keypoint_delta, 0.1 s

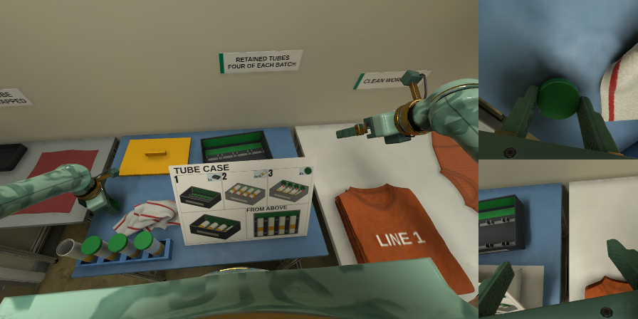R 325 383 373, -18 81 56, 96 3 28, 110. L -469 687 283, 1 100 1, 58 0 -81, 46. Base. Camera 716, 0 81 58, 100 0 0

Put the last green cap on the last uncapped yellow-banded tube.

R500500500 L498455490496500509507500493 B500500500
